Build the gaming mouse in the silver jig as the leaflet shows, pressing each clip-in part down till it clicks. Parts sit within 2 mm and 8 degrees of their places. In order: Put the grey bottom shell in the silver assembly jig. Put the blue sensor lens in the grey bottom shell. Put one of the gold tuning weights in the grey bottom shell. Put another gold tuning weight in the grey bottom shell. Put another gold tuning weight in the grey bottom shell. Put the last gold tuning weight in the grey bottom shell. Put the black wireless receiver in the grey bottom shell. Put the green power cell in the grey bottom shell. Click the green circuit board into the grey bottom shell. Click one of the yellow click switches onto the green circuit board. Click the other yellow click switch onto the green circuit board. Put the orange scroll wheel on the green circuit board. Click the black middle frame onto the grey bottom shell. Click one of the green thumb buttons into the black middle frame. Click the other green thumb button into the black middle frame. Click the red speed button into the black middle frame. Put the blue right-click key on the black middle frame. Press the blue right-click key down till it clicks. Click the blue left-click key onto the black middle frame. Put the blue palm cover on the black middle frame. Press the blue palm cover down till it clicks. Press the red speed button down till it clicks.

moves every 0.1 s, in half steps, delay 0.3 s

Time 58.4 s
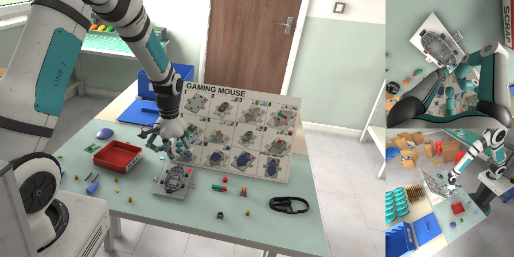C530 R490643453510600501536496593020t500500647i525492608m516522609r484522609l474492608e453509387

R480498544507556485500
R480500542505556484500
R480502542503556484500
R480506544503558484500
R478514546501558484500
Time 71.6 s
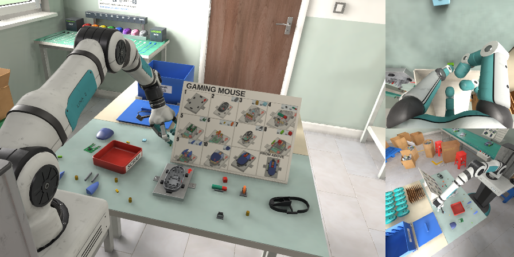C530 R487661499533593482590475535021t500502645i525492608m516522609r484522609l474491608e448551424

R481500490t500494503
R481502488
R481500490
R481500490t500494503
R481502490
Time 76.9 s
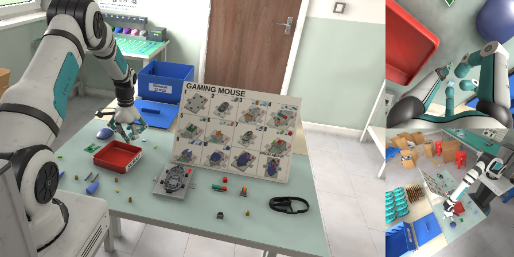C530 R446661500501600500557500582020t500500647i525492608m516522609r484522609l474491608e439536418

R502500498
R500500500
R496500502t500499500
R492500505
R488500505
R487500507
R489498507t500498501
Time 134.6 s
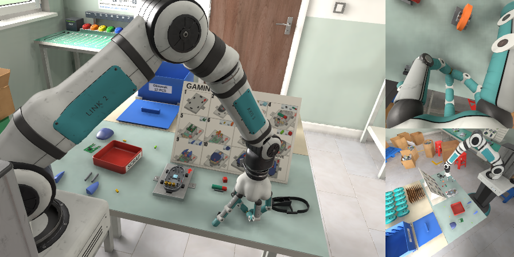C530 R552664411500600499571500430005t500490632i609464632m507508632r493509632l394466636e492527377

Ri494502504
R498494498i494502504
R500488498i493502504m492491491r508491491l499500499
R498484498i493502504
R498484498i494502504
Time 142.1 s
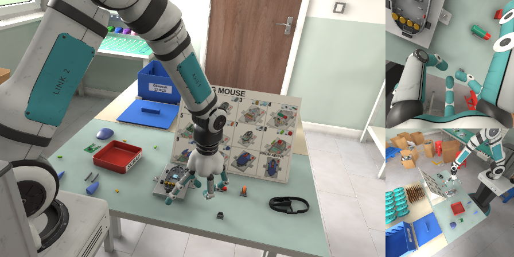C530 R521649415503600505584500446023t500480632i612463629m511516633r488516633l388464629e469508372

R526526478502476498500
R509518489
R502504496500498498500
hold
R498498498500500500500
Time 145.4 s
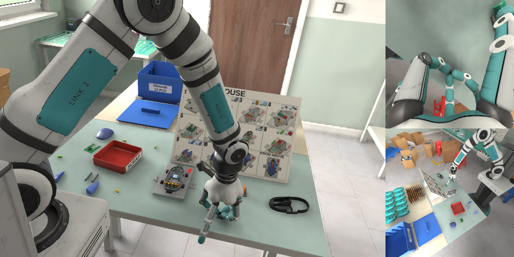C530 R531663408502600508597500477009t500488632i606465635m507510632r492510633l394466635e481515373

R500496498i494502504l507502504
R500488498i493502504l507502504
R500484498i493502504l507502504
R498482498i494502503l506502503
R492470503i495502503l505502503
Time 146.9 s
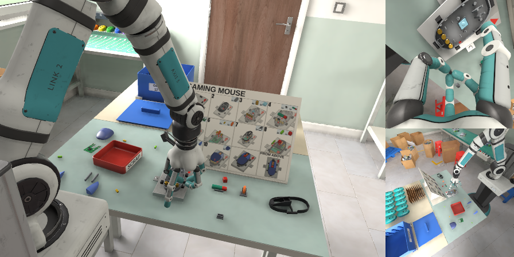C530 R499650427503600508598499479009t500488632i590471645m507510632r492510633l411471645e459505376

hold
R500500498
hold
R500498498
Rm494494494r506493493
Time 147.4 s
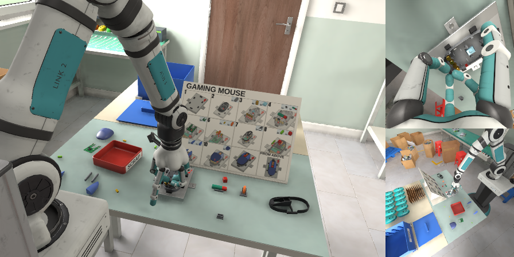C530 R493655431502600508598500479009t500488632i590471645m507510632r492510633l411471645e459507381

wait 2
R500506498
R500512500
R500512500
R500508498
R500506498
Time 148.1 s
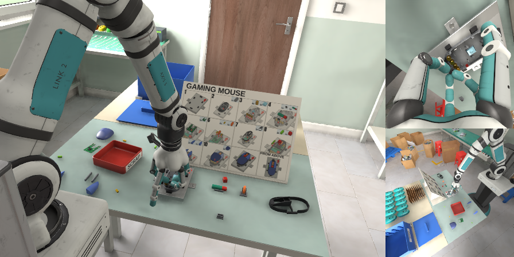C530 R493656431502600508598500479009t500488632i590471645m507510632r492510633l411471645e460508382

R500504498
R500502496
hold
hold
R498498500
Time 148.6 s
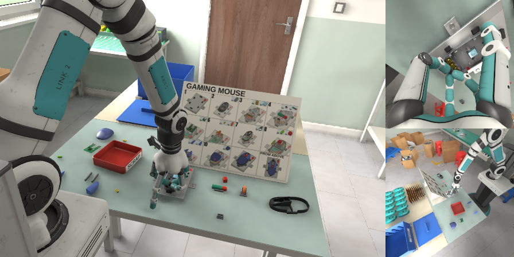C530 R492658431502600508598500480009t500488632i590471645m507510632r492510633l411471645e461509383

hold
R500498500
hold
R502500500
R504500500
R504500498
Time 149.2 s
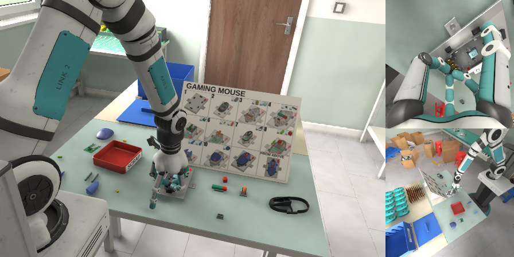C530 R492658431502600508598500479009t500488632i590471645m507510632r492510633l411471645e460509383

R502500496
hold
hold
R498500498
hold
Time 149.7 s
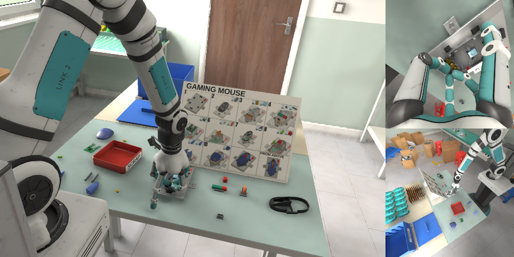C530 R493658431502600508598500480009t500488632i590471645m507510632r492510633l411471645e461509383

hold
hold
hold
Rt500504497m497497497r504496496
Rt500500499m500499500r500499500
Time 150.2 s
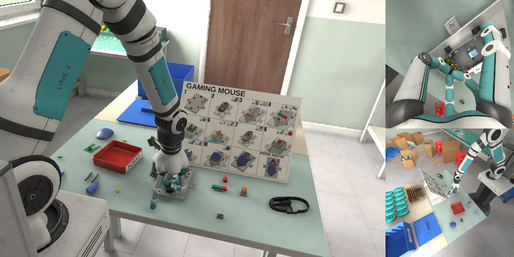C530 R493659431502600508598500479009t500488632i590471645m507510632r492510633l411471645e461509383

Rt500499500m500501500r500501500
Rt500499500m501501500r499501500
Rt500499500m501502500r499502500
Rt500498500
Rt500497500m502503500r498503500
hold
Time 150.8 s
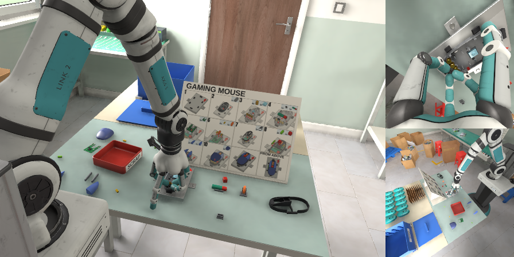C530 R493659431502600508598500479011t500487632i590471645m508511632r491511633l411471645e461509383

Ri502500499l498499499
Rt500499500i512496493l488496493
R500490498i513496492l485495491
R500474498i513496492l487496492
R500464498i511496492l489496492
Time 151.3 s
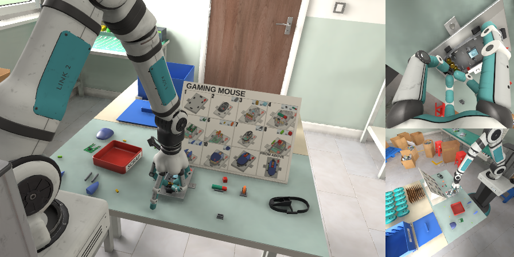C530 R493659431502600508598500479018t500484632i592470644m510513632r489514633l408470644e461509383

R500462498t500499501i509497493m501501501l492497493
R500472498i506498494l493498494
R500488500i504498496l495498496
Ri503499497
hold
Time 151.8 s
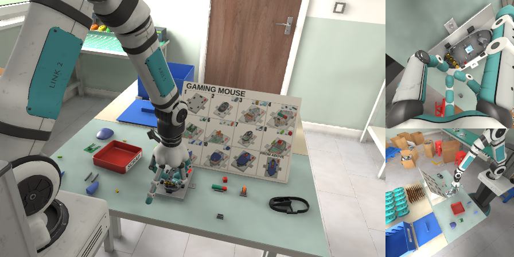C530 R492651431502600508598500479019t500483633i609465632m510514633r489514633l391465632e457505378

hold
Ri501500499
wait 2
R500504498502492500500
R500512496502484500500
R500514496500480500500
R500514498500480500500
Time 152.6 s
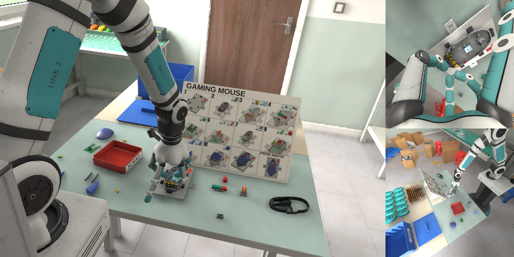C530 R493651431502600508598500480019t500482633i613464629m510514633r489514633l388463629e457505378

R500518498500488500500
R500520498
R500516498
R500510498
R500506498
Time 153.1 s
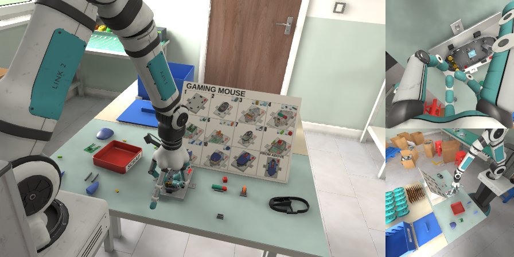C530 R492655431501600509600500495019t500482633i613464629m510514633r489514633l388463629e459507381

R500504498
hold
hold
hold
hold
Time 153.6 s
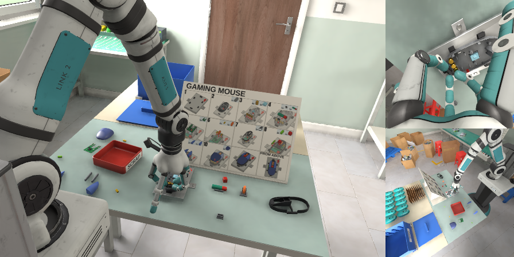C530 R492659431501600509600500495019t500482633i613464629m510514633r489514633l388463629e461509383

Rt500502500m499499500r501499500
Rt500505500m497496500r503496500
Rt500505500
Rt500505500m497496500r503496500
Rt500505500m497496500r504496500
Rt500505500m497496500r503496500
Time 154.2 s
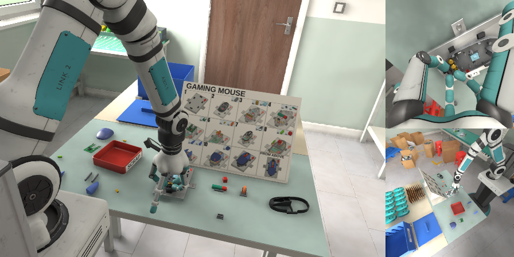C530 R492659431501600509600500495012t500486633i613464629m508512633r491512633l388463629e461509383

Rt500502499m499499499r501499499
Rt500503496i496501503m498497496r502497496l502501502
Ri495502505l505502504
Ri494502505l506502505
Ri494502505m498498498l506502505
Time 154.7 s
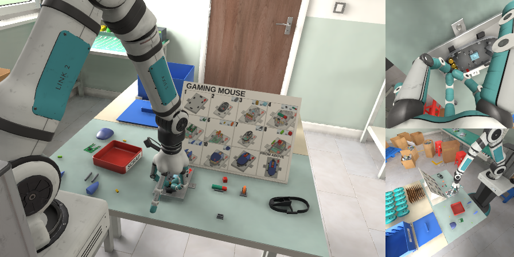C530 R492658431501600509600500495009t500488634i612464630m507510633r492510634l388463630e461509383

Ri494502505l506502505
Ri494502505l506502505
Ri494502504
Ri496501502
Rl501500500
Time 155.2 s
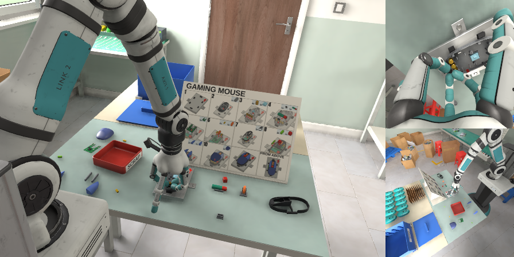C530 R492658431501600509600500495009t500488633i604467637m507510633r492510633l397466637e461509383

R500498498500508500500i498500501l499500499
R500498498500514500500l500500499
R500500498500516500500l502501501
R500500500500518500500
R498498500500516500500l503501502
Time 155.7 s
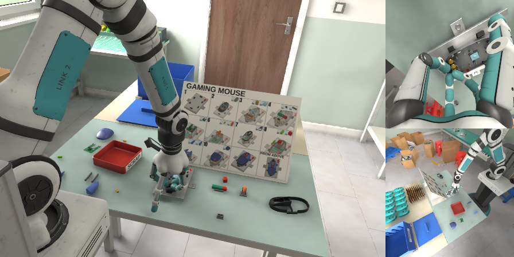C530 R492658431501600508599500489009t500488633i598468640m507510633r492510633l399467639e461509383

R500498498500512500500
R500500498500508500500
hold
hold
R500498496500494500500
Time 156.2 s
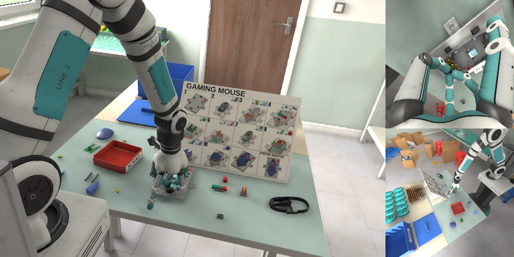C530 R492659431502600508597500476009t500488633i598468640m507510633r492510633l402468640e460509383

R500498496500488500500
hold
hold
hold
Rt500502498m499498498r502498498
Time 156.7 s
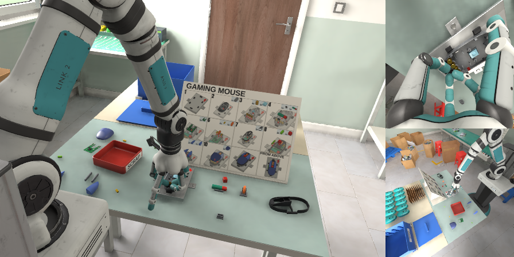C530 R492658431502600508598500481009t500488633i598468641m507510633r492510633l402468641e460509383

Rt500501500m500499500r501499500
Rt500499500m500501500r500501500
Rr499501500
Rt500498500m501501500
Rt500496500i506498496m502503500r498503500l494498496
Rt500495500i510497493m503503500r498503500l490497493
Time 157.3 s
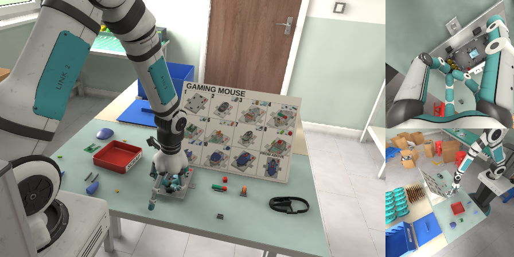C530 R492658431502600508598500481010t500487633i598468641m507511633r492511633l402468641e460509383

Ri511497492l489496492
Ri509497493l491497493
Ri506498495l494498495
R500496498i504499496l496499496
R500482498
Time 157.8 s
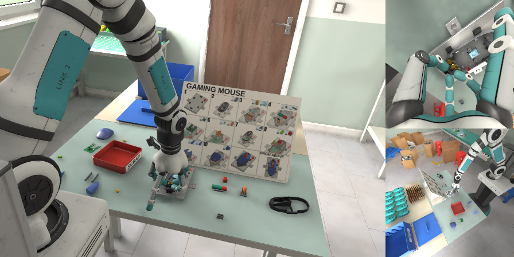C530 R492658431502600508598500481019t500482633i608465633m510514633r489514633l392465633e460509383

R500468498
R500464498
R500468498
R500480498
hold
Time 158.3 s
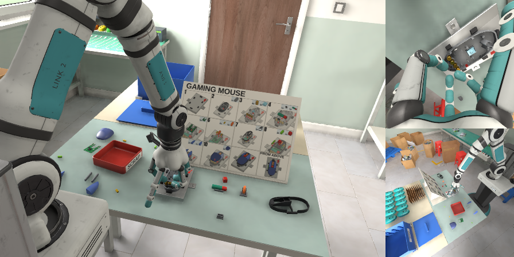C530 R492653431502600508598500481019t500482633i612464629m510514633r489514633l388464629e458506379

hold
hold
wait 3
R520490500500492500500t500497500m502503500r498503500
R541482504500480500500t500496500m503504500r498504500
R559486509500460500500
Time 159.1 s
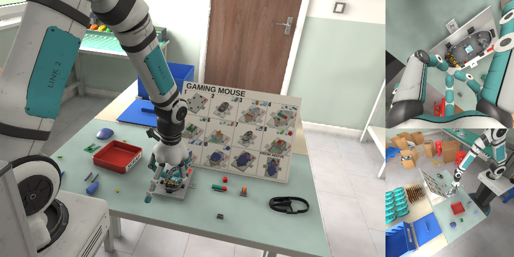C530 R492651431502600508598500481019t500482633i612464629m510514633r489514633l388464629e457505378

R569492512498442500500
R569496512498434500500
R563498510498430498500
R561500508498430498500
R559500509498432498500
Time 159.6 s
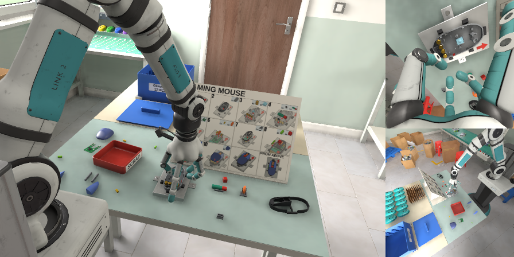C530 R506648434499600507599500517027t500478633i612464629m513518633r487518633l388464629e464509379

R559500509498432498500
R561504509500432496500
R561516508500434496500
R557526509500440498500
R539532507500458498500
